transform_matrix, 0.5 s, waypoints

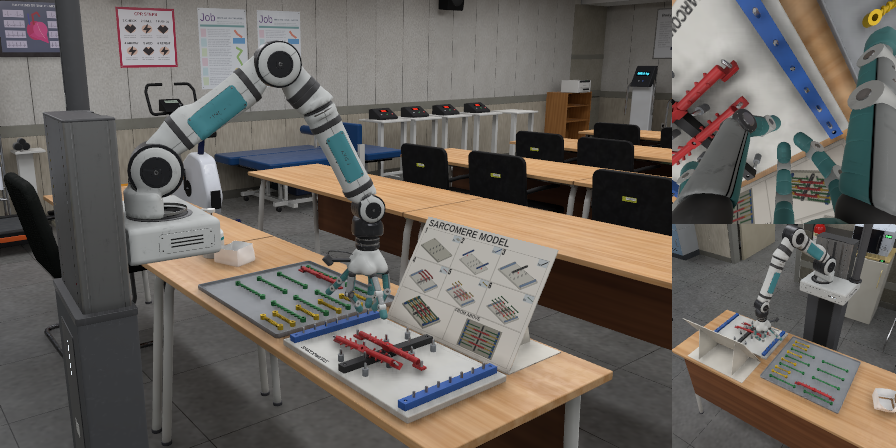R 527 -141 805, -3 -2 -100, 100 9 -3, 25, tips 0 -20 146, 112 -36 130, 12 16 147, -12 17 147, -113 -37 129. Base. Camera -332 -1441 1404, 50 83 -24, 86 -51 -1
matrix: -0.086 0.996 -0.033 0.527 0.996 0.085 -0.018 -0.141 -0.015 -0.034 -0.999 0.805; gripper: 0.025; thumb: 0.000 -0.020 0.146; index: 0.112 -0.036 0.130; middle: 0.012 0.016 0.147; ring: -0.012 0.017 0.147; little: -0.113 -0.037 0.129
base: 0.000 0.000 0.000

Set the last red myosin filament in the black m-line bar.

matrix: -0.084 0.996 -0.013 0.578 0.996 0.084 -0.009 0.045 -0.008 -0.014 -1.000 0.805; thumb: 0.000 -0.020 0.147; index: 0.114 -0.037 0.128; little: -0.113 -0.036 0.129
